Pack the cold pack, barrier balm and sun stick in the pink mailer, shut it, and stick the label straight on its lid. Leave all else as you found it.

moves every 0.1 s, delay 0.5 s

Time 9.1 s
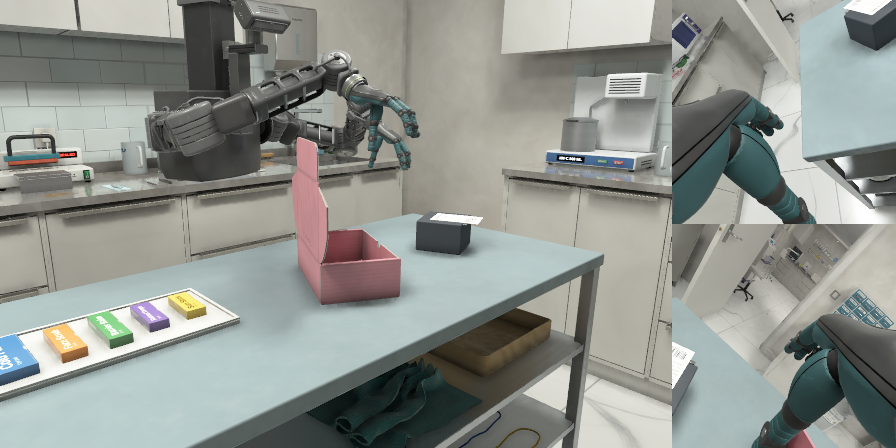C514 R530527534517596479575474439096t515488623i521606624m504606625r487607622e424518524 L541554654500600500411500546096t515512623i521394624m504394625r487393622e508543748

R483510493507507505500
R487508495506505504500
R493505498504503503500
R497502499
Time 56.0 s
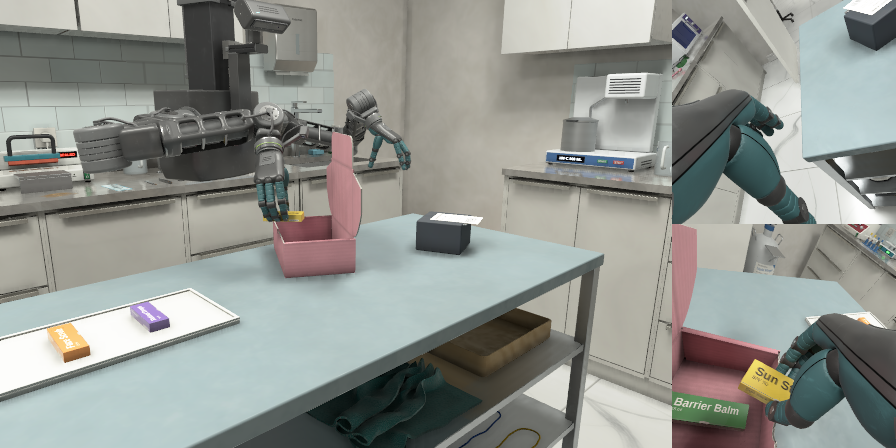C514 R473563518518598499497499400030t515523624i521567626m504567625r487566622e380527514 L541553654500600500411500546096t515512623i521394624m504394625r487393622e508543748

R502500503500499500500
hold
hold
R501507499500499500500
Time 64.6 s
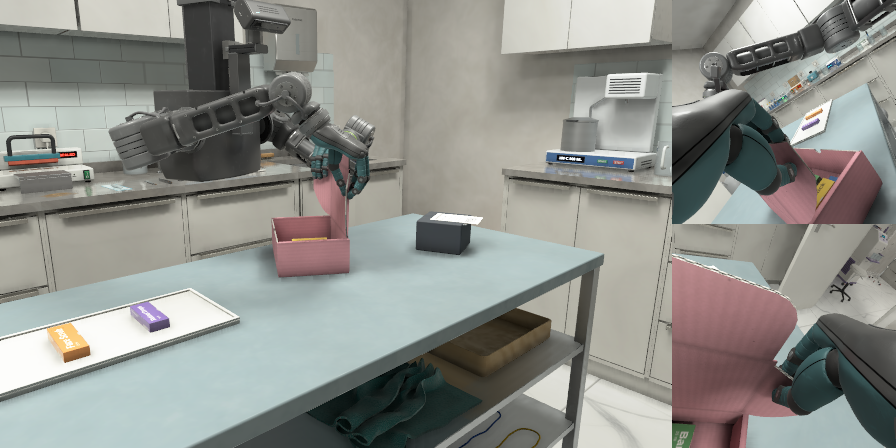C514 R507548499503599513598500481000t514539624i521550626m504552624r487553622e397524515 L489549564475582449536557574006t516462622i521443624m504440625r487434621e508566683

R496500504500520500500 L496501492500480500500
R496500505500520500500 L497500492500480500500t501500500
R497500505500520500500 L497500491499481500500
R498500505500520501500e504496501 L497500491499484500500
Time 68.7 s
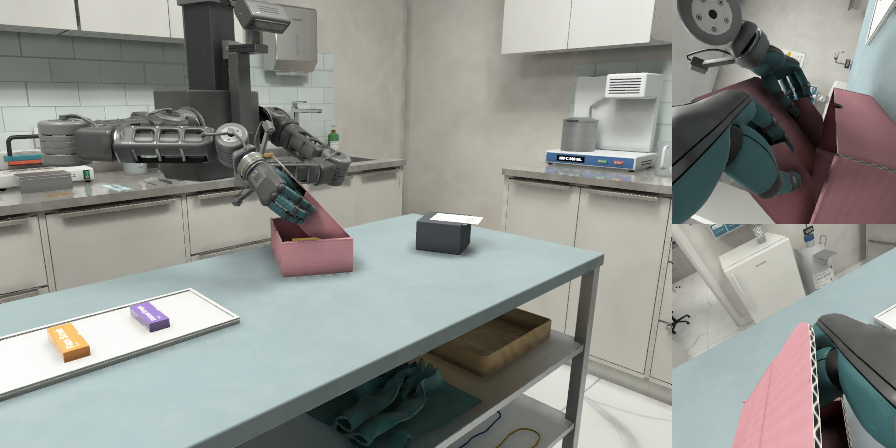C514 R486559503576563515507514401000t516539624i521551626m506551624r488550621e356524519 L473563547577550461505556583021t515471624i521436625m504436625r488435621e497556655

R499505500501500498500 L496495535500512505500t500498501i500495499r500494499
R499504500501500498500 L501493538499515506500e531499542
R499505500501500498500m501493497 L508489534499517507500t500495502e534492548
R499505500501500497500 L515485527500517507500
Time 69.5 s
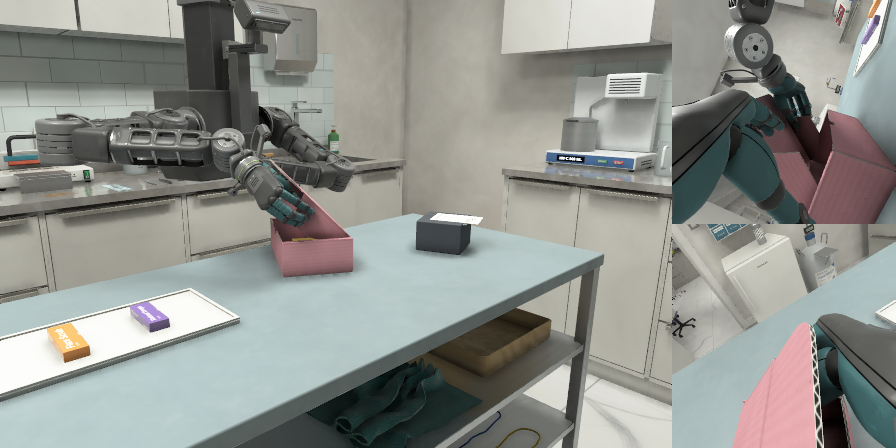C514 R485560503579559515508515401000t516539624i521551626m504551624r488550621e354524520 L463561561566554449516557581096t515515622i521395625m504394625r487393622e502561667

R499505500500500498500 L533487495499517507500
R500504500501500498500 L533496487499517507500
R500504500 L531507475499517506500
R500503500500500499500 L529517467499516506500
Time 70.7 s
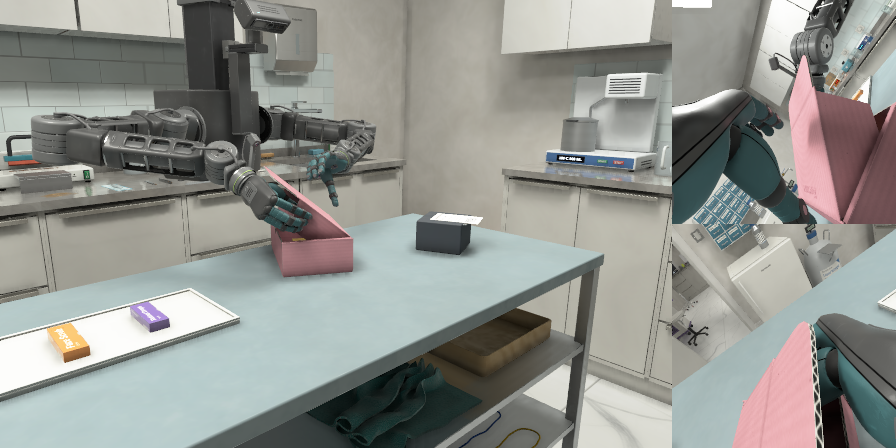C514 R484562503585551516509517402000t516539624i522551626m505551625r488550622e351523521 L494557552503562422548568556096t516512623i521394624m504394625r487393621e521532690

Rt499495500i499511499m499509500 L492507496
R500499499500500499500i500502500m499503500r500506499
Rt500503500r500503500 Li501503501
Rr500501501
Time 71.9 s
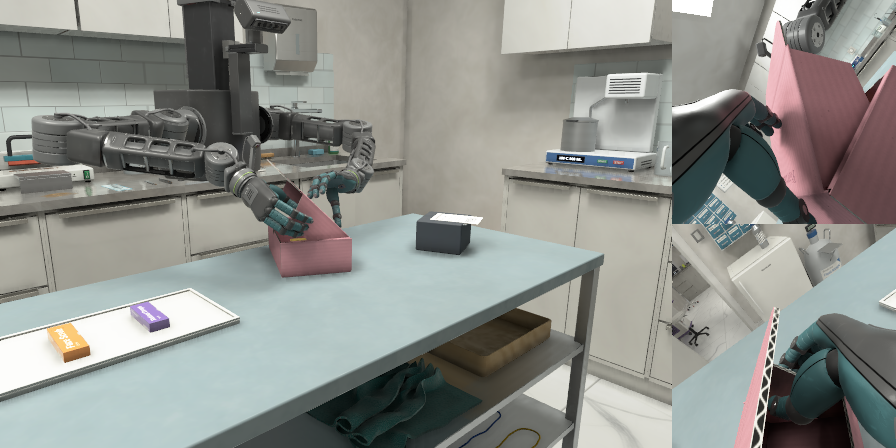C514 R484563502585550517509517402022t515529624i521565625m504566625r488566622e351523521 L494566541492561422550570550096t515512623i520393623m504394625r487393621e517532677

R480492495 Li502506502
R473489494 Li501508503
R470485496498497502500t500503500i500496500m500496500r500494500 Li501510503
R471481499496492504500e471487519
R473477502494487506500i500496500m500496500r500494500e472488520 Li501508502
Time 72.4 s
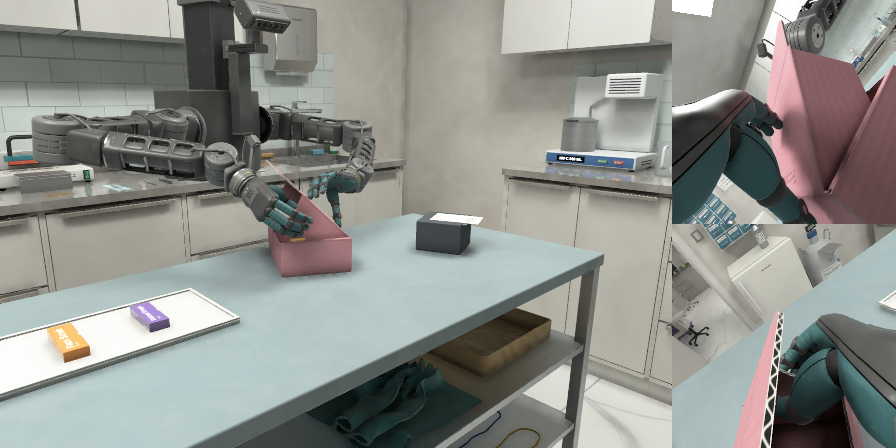C514 R483562501585550517509517402022t515529624i521565625m504566625r488566622e349522522 L494565541492561422550570550096t515512623i521395624m504394625r487393621e517533677

R474474504493485506500t500503500i500496500m500496500r500494500e477485520
R475475506492484507500i500496500m500496500r500494500 L499502500502500499500i501506501
R476478507492483507500t500503500i500496500m500496500r500494500 L498503499503500497500
R480482508491483507500t500503500i500496500m500496500r500494499 L497503498506500494500i501505501
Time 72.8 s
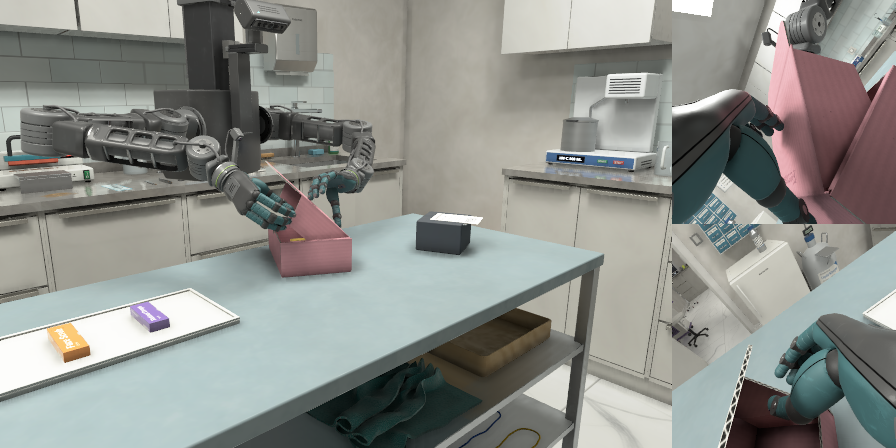C514 R474558499584551517510516402021t515529624i521565625m504565625r488565622e342518526 L494565541492561422550571550096t515512623i521398625m504394625r487393621e517533677

R484488509491483507500t500503500i500496500m500496500 L496505496508500491500i501505501
R488495511492483507500t500503500i500496500m500496500 L495505495511501489500
R490499511492483507500t500503500i500495500m500496500 L494507494513500488500i501505501
R492502511491483508500t499503500m500496500 L494507494513500487500
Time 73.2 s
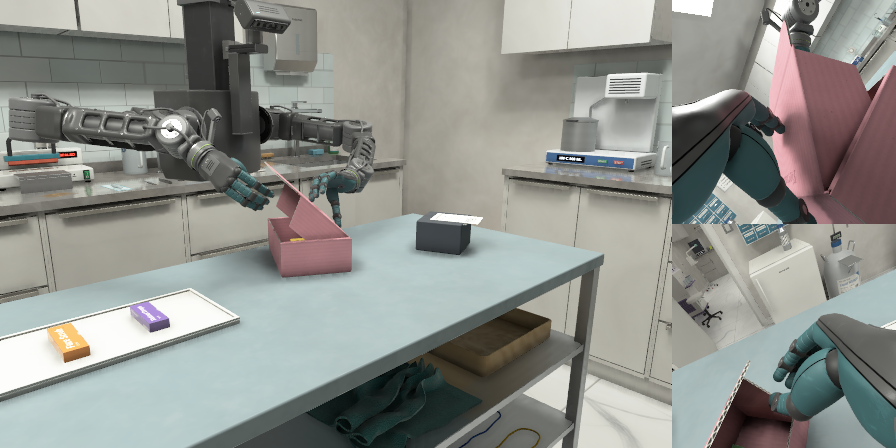C514 R463549501575560527528508404012t515533624i521559625m504559625r488557622e332512534 L494566541492562422550570550096t515512623i521402626m504394625r487393621e517532677

R493504512491483508500t499503500 L494508495513500486500
R494505512492483507500t500503499i499497499m500499500 L496508496513500487500
R494506512492483507500t502515494i499491496m500496498 L497507496512499488500e473462475
R494506512492484507500t504527487i498483492m500492496 L497507497510499490500i500502501e475472479
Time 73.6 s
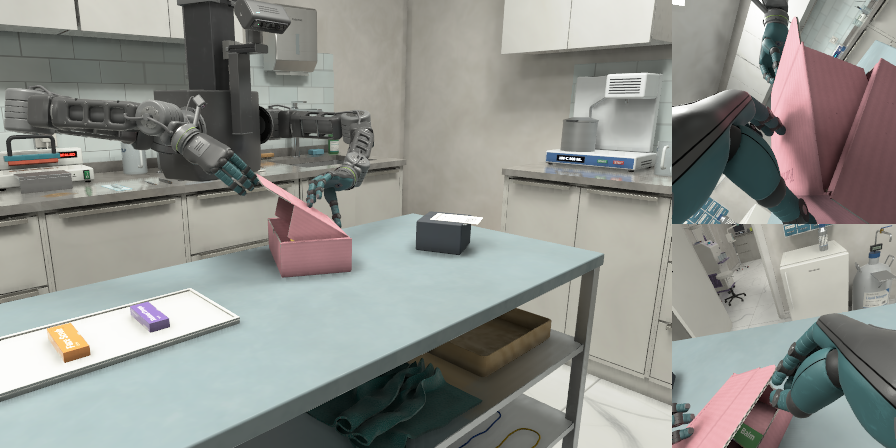C514 R456544505562570535549501413004t516536624i521555625m504555625r488551621e327509539 L493567540498570428557559556096t515512623i521404626m504394625r487393621e516522673

R495506513491484508500t504530485i498481491m501492495 L498505497508500492500e480481484
R495506514491484507500t503520491i498486494m501496497 L499503499505500495500i500499500e486488489
R495506513492483507500t502509496i499491496m500498499 L499502499i500499499
R494507513492483507500t501500499i500496498m499500500 Li500498499
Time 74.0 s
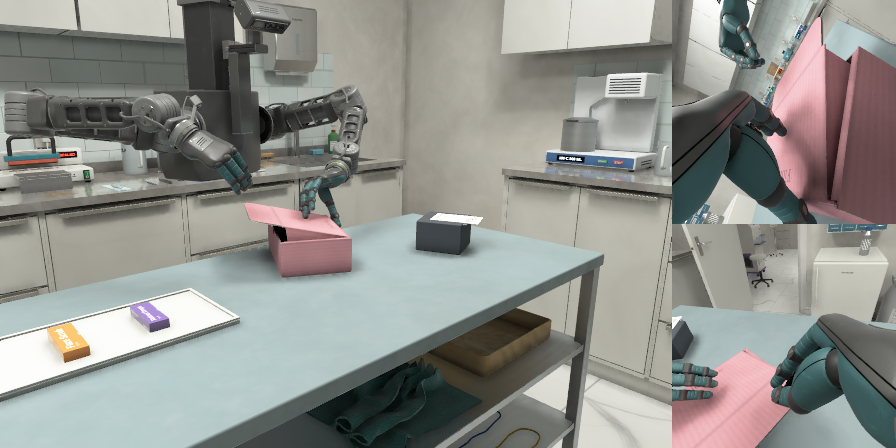C514 R452545510545580539568497427000t515539624i521551625m504551625r488551621e327511539 L491570539512580441566538565096t515512623i521406627m504394625r487393621e509504663

R495507512492484508500t500496501i500499500m499501501 Li501497499
R495508513491484507500 Li501499500
R495510512492484507500t500498500
R495512512492484507500
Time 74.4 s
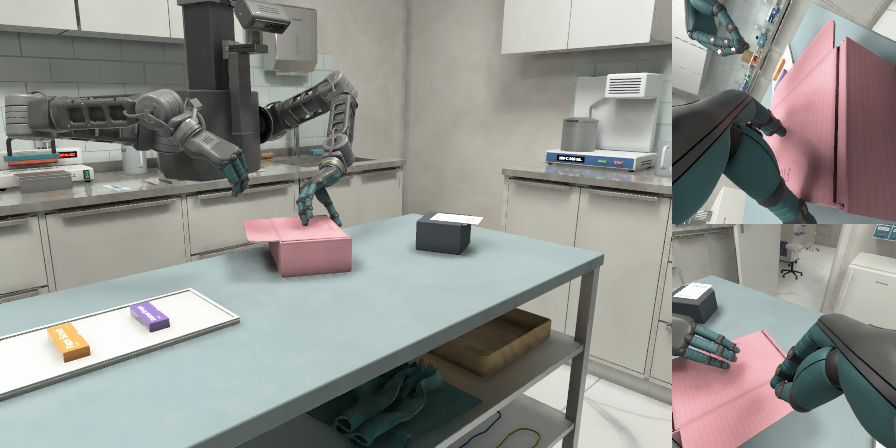C514 R449548516526590536585497447000t514545622i522550625m505549624r488551621e329512537 L491572538521584450569523568096t515512623i521405627m504394625r487393621e501495657

R496513511492484508500t501506497i499495498m500498499 Li501500500
R497514511491484508500t503521491i498487494m501494497
R497516511491484507500t505532483i498481490m501491495
R497517511492483507500t504525487i498485492m501493496
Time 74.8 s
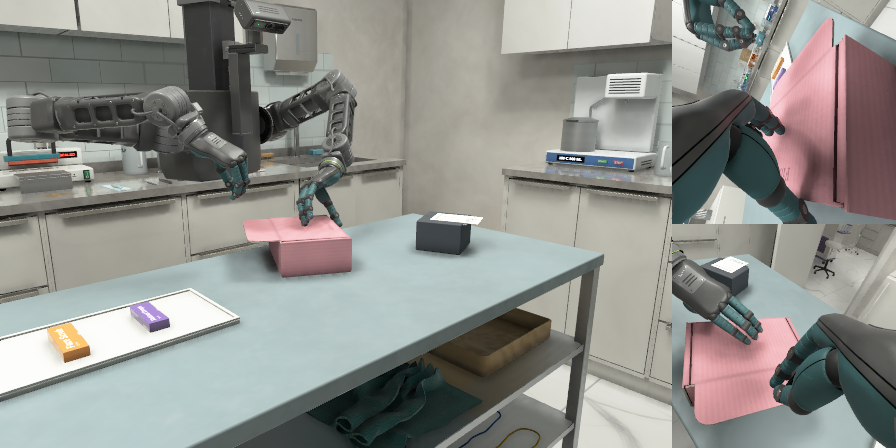C514 R446552520509595529595501468000t514541623i522551626m504550625r488551621e331513535 L491572538522584451569522569096t515512623i520402626m504394625r487393621e500495656

R496518511492484507500t503514494i499491496m501496498
R497517510492484507500t503505498i501495498m501498499 Li502501500
R497517510492485507500t502496500i502500500m500500501
R498514509493487506500t500494501i499502501m499501500 Li502502501
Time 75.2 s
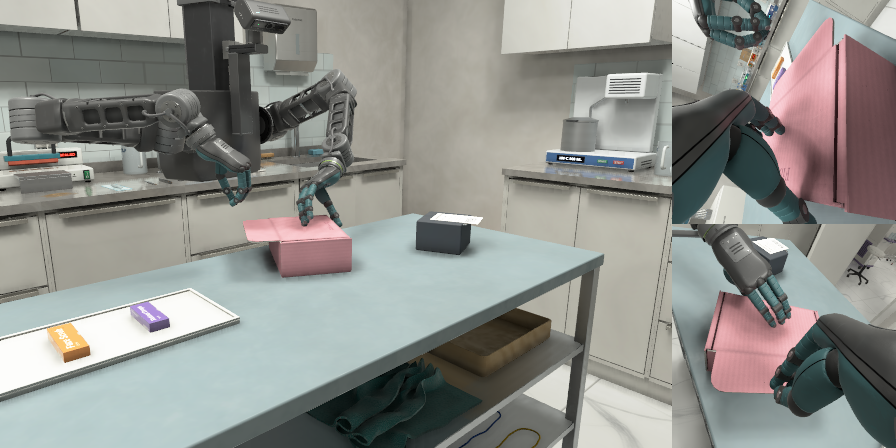C514 R444556524495598519599508487000t514542622i522549625m504549624r488551621e334514532 L491572538522584451569522569096t515512623i520402626m504394625r487393621e500495656

R498511507495491504500t500495501 Li501503501
R498507504498494503500 Li501503501
Rt501504499i500496499m501498500 Li501502500
Rt503519492i499488494m501494497
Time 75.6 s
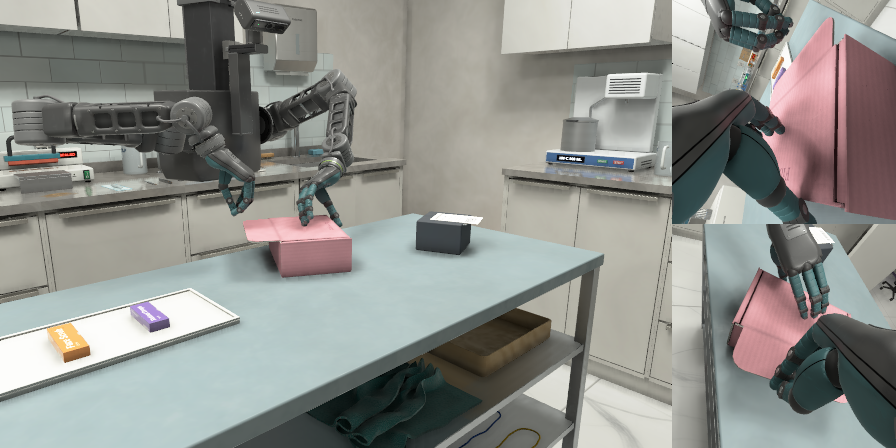C514 R442564528482598505598517508000t513546621i523548625m504550625r488551621e337515529 L491572538522584451569522569096t515512623i520402626m504394625r487393621e500495656

Rt505531483i498481489m501490494
Rt504527485i497484491m501491495 Li501503501
R499503500t503515492i498492496m501494497 L498502500i501504501
R498509499499499500500t503505497i502497499m502496498 L495503500501499500500
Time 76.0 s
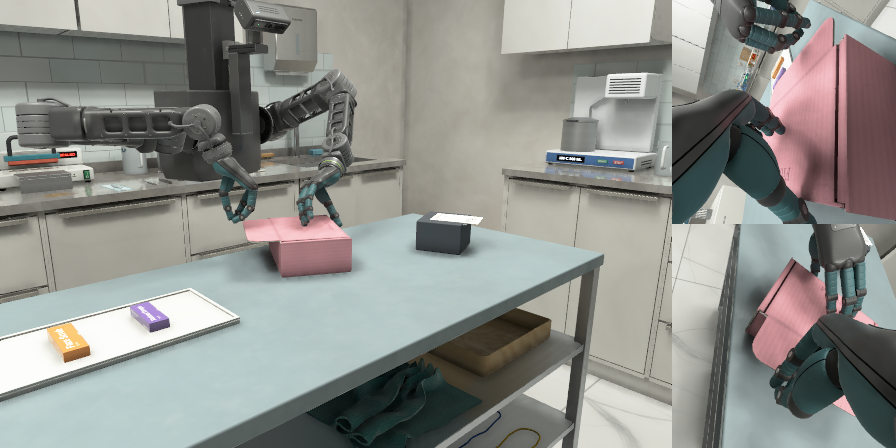C514 R441568530476597495595524521000t513541622i522551626m503551625r488551621e340516527 L491572538522584451569522569096t515512623i521403626m504394625r487393621e500495656

R497516498500498498500t502497500i502502501m501498499 L494504500i502503501
R498520497501498495500t499490503i500506503m501500501 L493505500500499500500i502501500
R499522498502499490500 L494505499
R501522500503500486500i500504502 Li503501500e500503498
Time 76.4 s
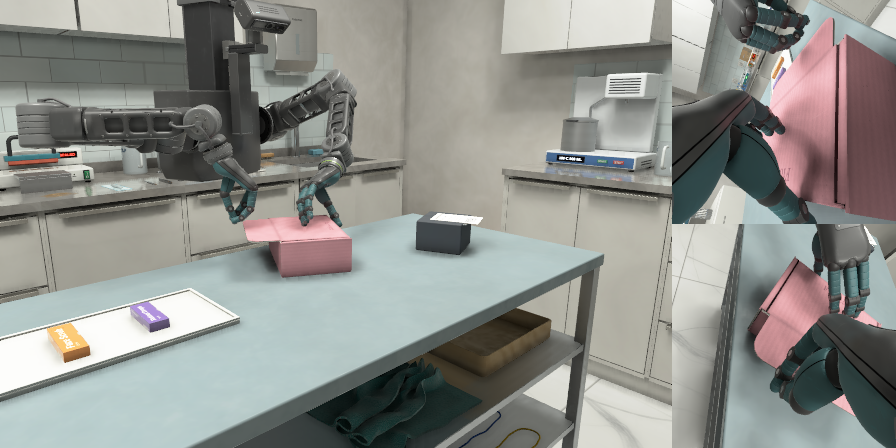C514 R441568530475597495594525521000t512549619i520545623m502550624r488551621e341516527 L491572538522584451569522569096t515512623i521402626m504394625r487393621e500495656

R502520502505500483500t499496501 L495505500501500500500i503500500
R503517502505499481500i499499500e485499513 L496504501
R503515502505499481500m500503501e485503513 L496504501500500501500e503505501
R503514503505500481500i499498500 Li503501501e504508501
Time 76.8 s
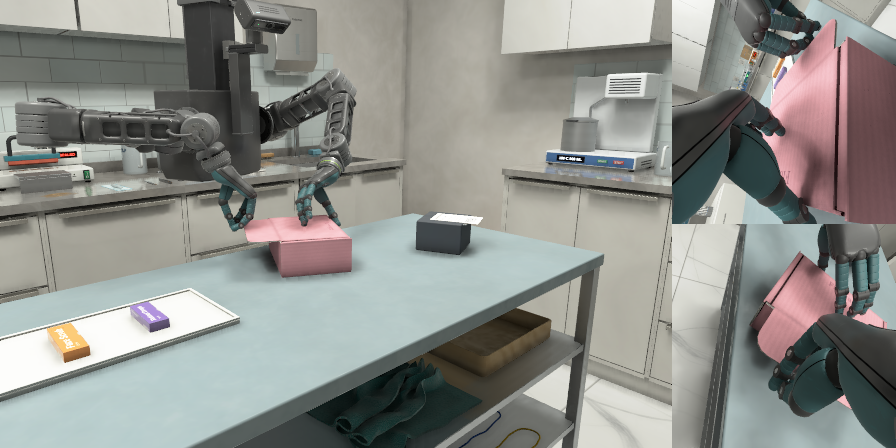C514 R441574530479598495595522523000t513546619i523548624m503550624r488551621e339515528 L490572538522584451568523570096t515512623i520405627m504394625r487393621e500495656

R504512503505500481500 L497503501499501502500
R505510503505500480500 L497502501498501503500i503501501
R505509502505500480500 L498501502497501504500t502498501i503501500
R506508503505500481500i499499500 L498500502496500504500
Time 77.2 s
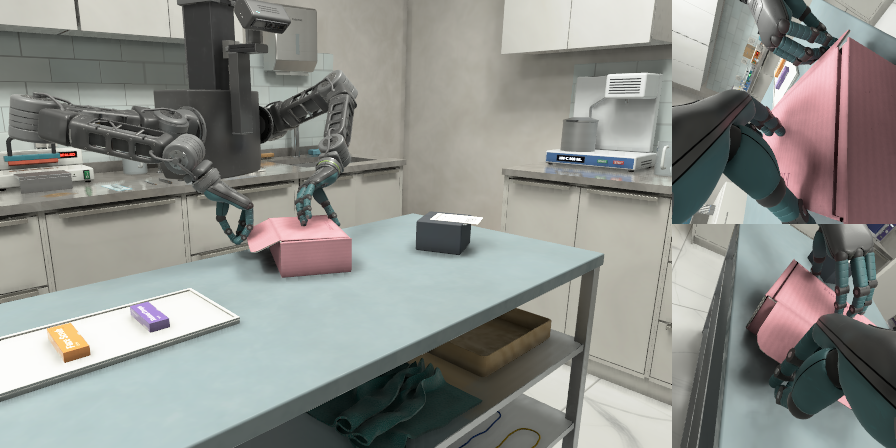C514 R442581530501600500597499524000t514541621i523551626m504547624r488551621e332513534 L490572537522584450567524570096t515513623i520405626m504394625r487393621e501496657

R507505503505499481500 L499499503495500505500t504497501i501499499
R508502503505499480500 L500498503493500507500t505496501i499492498
R508497504505499480500 L501497503491501510500t507495502i498490498
R509492504505499482500t499499500m499505502e495546518 L501496504489501511500t508493503
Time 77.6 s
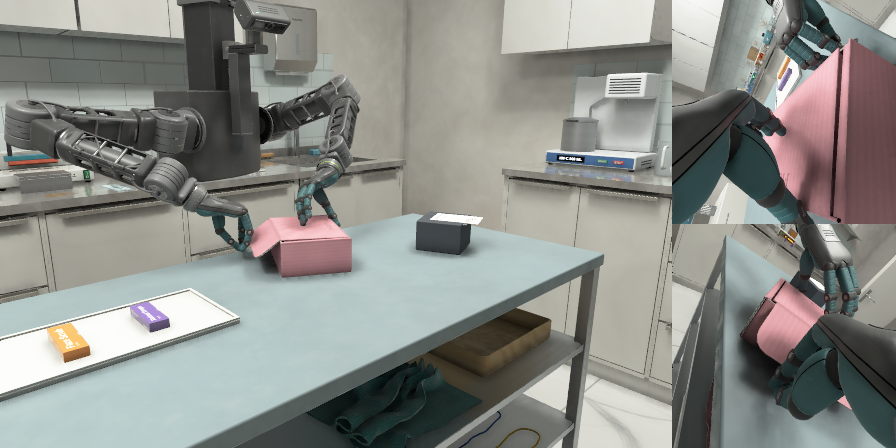C514 R444586530528596507593472523000t514540621i522549625m504547624r488551621e327517538 L489572537520583448567527569096t513514622i521405627m504394625r487393621e504499659

R510487505504499485500e499541516 L501496504487500512500t508492504i499495499
R509482504502499490500t499499500e501526510 L501496505487500513500t508492503
R508478504500499497500t499497500m499507502r500501500e502508502 L501496505488500512500t508493503
R508476504499499503500t499493501i501509502m499511502r500506501e503492493 L501497504489500511500t509495502
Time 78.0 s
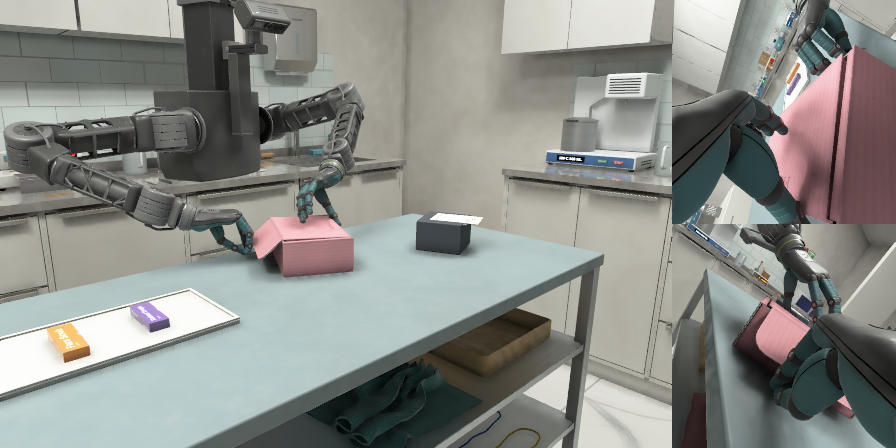C514 R447588530552584513582446520000t514540621i521549625m504546624r488551621e323531543 L490571538515581443565535568096t511516621i523404626m504394625r487393621e509505663

R511477504498499509500t499488502i501511501m498516503r500509500e505477483 L501498503491499508500t509496501
R514479504497499514500t500489502i500515501m499512502r500508500 L501500502494499506500t508496501
R518483505496499514500i499511500m500513501r500509500
R519489506497499512500t501498501i499505499m500512500 L499500500498500502500t506498501
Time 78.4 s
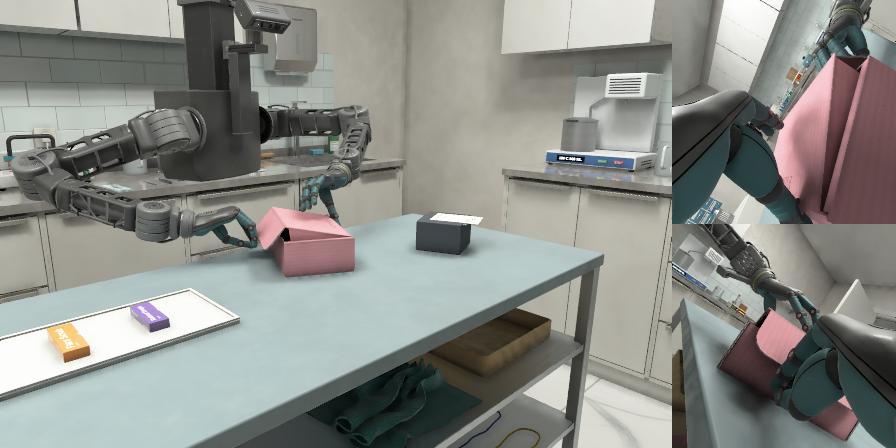C514 R451583532568571516569430516000t514540621i521549625m504547624r488551621e321546549 L491568539503573432559554560096t512512623i522394624m504394625r487393621e516523672

R516494506498500508500m501513501
Rt501501501m501513502
R503499502m502509502 Lt504499500
Lt503499500
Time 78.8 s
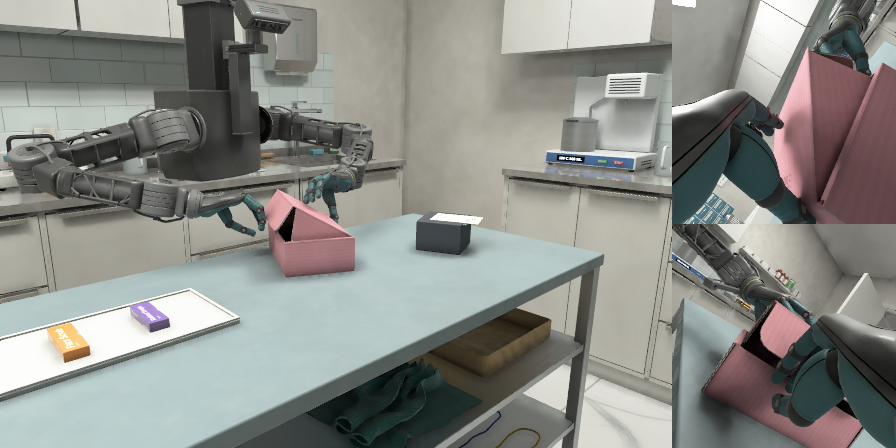C514 R454574532561578515576438518013t513530622i522559626m503557625r488558621e323538544 L492567540496565424552566554096t516510624i522394624m504394625r487393621e517536677

R501499502500499500500t501501500m501505502 Lt502499500i501502501
Rt501501501m501504502
Rm500503502 Lt501499500i502502501
Rm500502501
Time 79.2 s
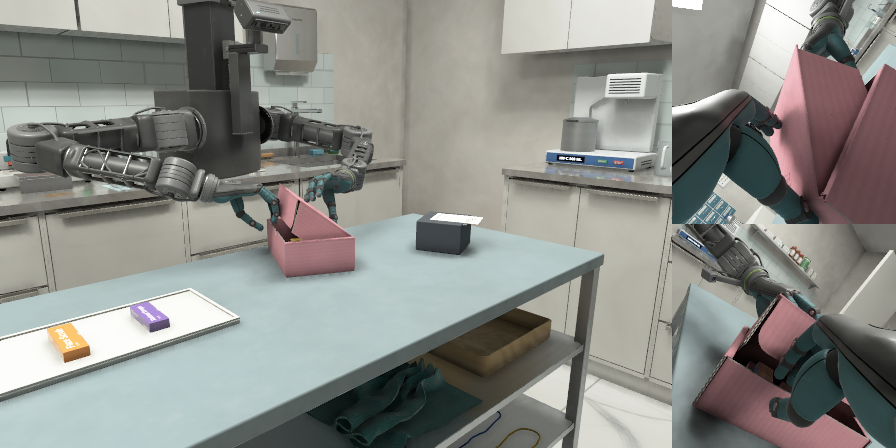C514 R459572534551585512583448520022t514528623i521564625m504565624r488565622e328528536 L492567540495564423552567553096t518511624i520393624m504394625r487393621e517538677

Rm500501501 Lt501499500
Lt501499500
Rm500501501 Lt500499500
Rm499501501
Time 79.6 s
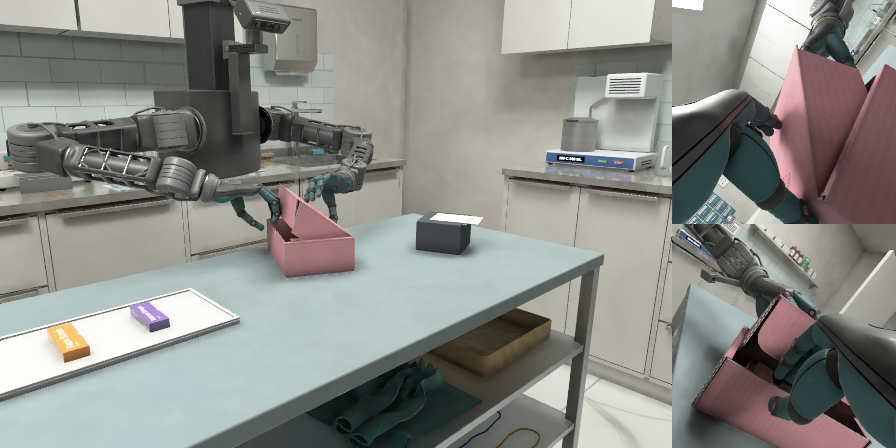C514 R459572534551585512583448520022t514528624i521564625m505568625r488565622e329528536 L492567540495564423551568553096t517511623i520394624m504394625r487393621e517538677

hold
hold
Lt501498500
Rm500502500
Lt501497500
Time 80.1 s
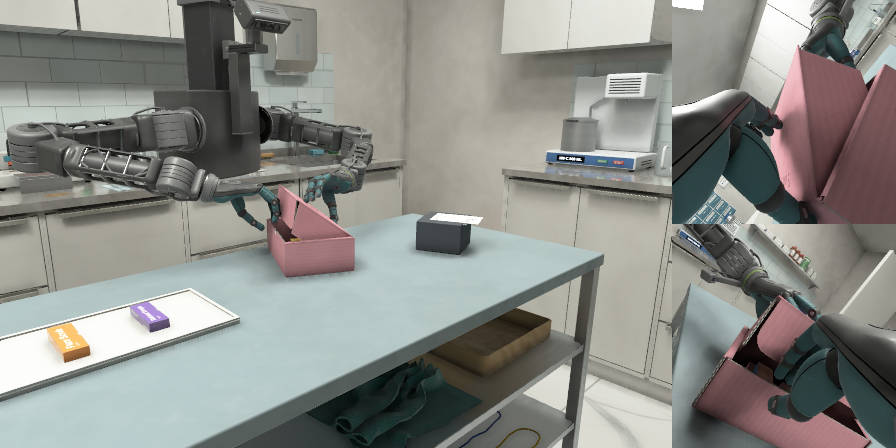C514 R459572534551585512583448520021t515529625i521564625m505565626r488565622e329528536 L492567540495564423551568553096t516511623i521394624m504394625r487393621e517538677

Lt501496501
Lt501497501
Li501502501
hold
hold
Rm499504501 L500500500
hold
hold
Lt502498500
Rm500504501 Li501501500
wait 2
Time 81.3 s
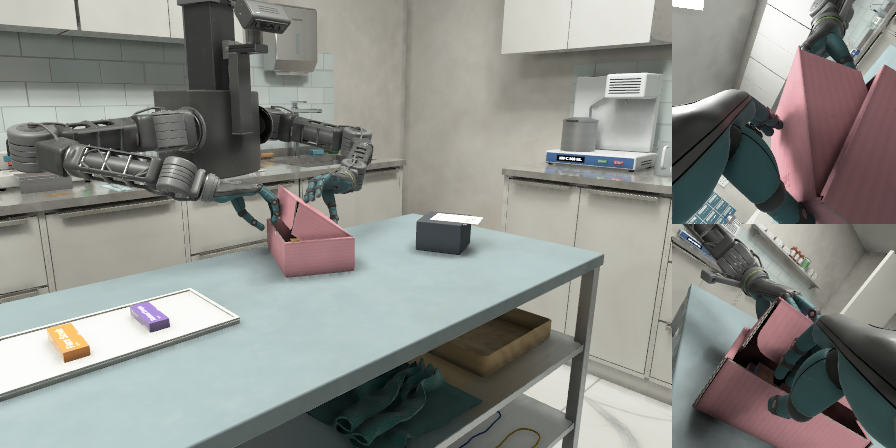C514 R459572534551585513583448520020t515529625i521564625m504564625r488565622e329528536 L492567540495564423551568553096t515510623i521395624m504394625r487393621e517538677

hold
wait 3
Lt502498501
Rm500505501 Li500501500
hold
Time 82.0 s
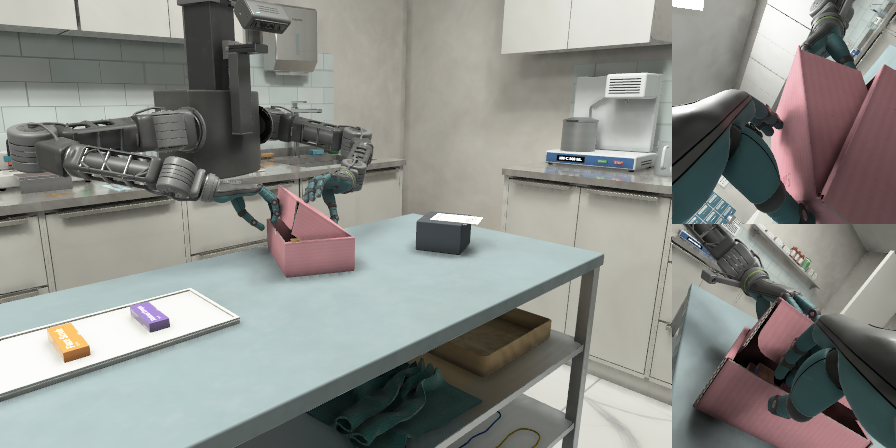C514 R459572534551585512583448520020t515529625i521564625m504564625r488565622e329528536 L492567540495564423551568553096t516510622i521395624m504394625r487393621e517538677

hold
Li500503501
Li500505502
Lt503498500i500507502
hold
Rm500503501 Li501506501
R500500500500499500500 L498501499502499499500i501506502
R500501500500498499500 L496502499506498495500i501508502
R499502499501497498500 L494504498509498491500i501508502
R498503499501497497500 L494505498512497489500
R496503499501497496500 L494507497514497488500
R494501498 L494508497515498487500t503498501
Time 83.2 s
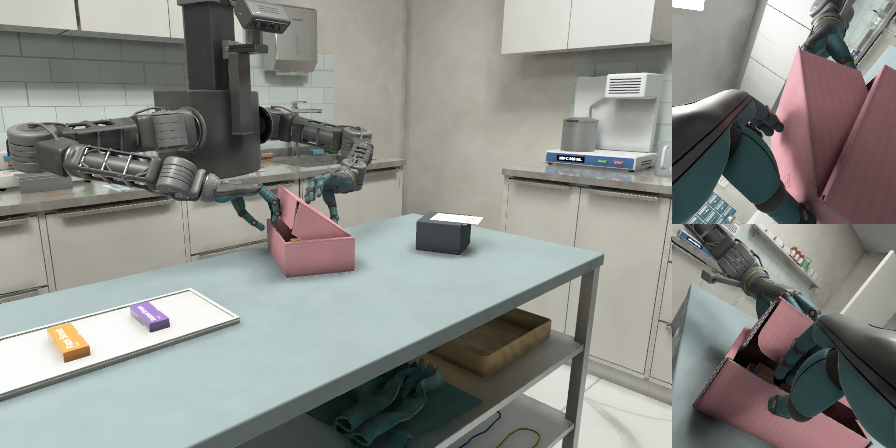C514 R459572534551585512583448520021t515529625i521564625m504565625r488565622e329528536 L492567540495564423551568553096t516510622i520399625m504394625r487393621e517538677

R490497497500499498500 L495509496514499488500
R487494496500500501500m500507502 L497508496512499490500i502506501
R484491496499500503500 L497508497510499492500
R484489496498500507500m500501500 L498506498508499493500i501506501
